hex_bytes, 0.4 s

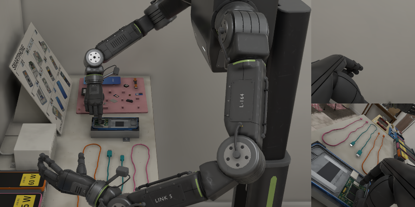R -165 915 1572, 9 100 0, 1 0 -100, 7, tips 16 30 93, 12 62 108, 5 37 63, -8 34 56, -19 33 50. L -204 722 1040, -43 -17 89, 86 23 46, 81, tips 13 10 103, 18 -89 104, 3 -89 105, -11 -90 102, -24 -88 86. Base. Camera 971, 1 48 88, 100 -3 0

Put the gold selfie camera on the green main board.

8008008008008008003FB7EB6E88078058887E080080080080080080080D800801800800800800800800000800800800800800800800800800800800800800800800800800800
